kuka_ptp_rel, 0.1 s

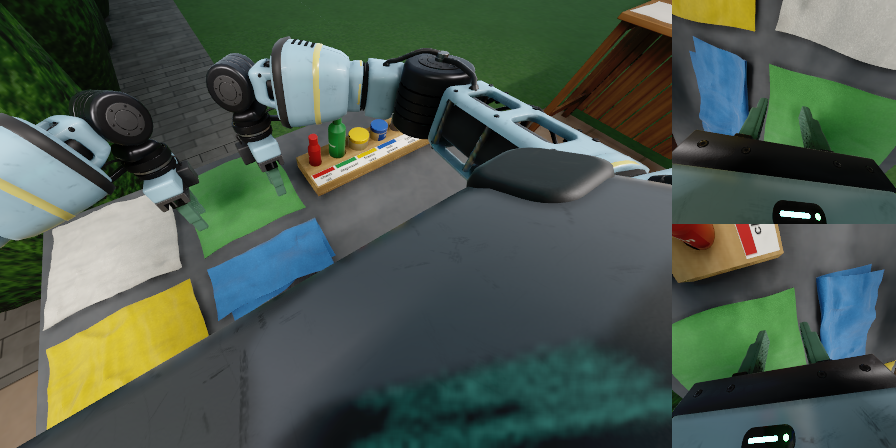R joints 108 19 -84 75 93 -98 -32, 532 -91 874, -24 0 -97, -97 2 24, 44. L joints 109 18 -84 74 93 -98 -35, 534 86 877, -24 -1 -97, 97 -3 -24, 44. Torso joints 397. Base. Head -31 61. Camera 173 -34 1284, 42 -25 -87, -52 -85 0

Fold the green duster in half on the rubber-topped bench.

R: PTP_REL {A1 0.72, A2 -0.60, A3 -0.13, A4 -1.53, A5 -1.97, A6 1.59, A7 -1.35}
R: GRIP(48.2)
L: PTP_REL {A1 0.79, A2 -0.56, A3 -0.37, A4 -1.26, A5 -1.91, A6 1.56, A7 -0.67}
L: GRIP(48.5)
